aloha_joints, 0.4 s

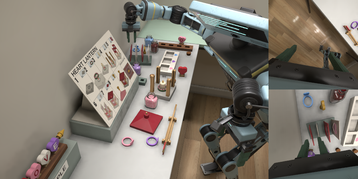R joints 140 70 -95 71 -88 102 -70, 514 -580 158, -1 0 -100, -95 33 1, 30. L joints 21 115 31 105 119 -99 26, 418 436 268, 0 0 -100, 0 -100 0, 110. Torso joints 313. Base. Camera 803 856 889, -16 -77 -61, -97 22 -3
[0.370, 2.011, 0.536, 1.826, 2.070, -1.731, 0.462, 1.00, 2.440, 1.223, -1.665, 1.236, -1.533, 1.785, -1.227, 0.27, 0.313, 0.000, 0.000, 0.000]

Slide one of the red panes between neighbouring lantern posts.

[0.370, 2.011, 0.536, 1.826, 2.070, -1.731, 0.462, 1.00, 2.407, 1.217, -1.670, 1.225, -1.538, 1.744, -1.232, 0.27, 0.313, 0.000, 0.000, 0.000]
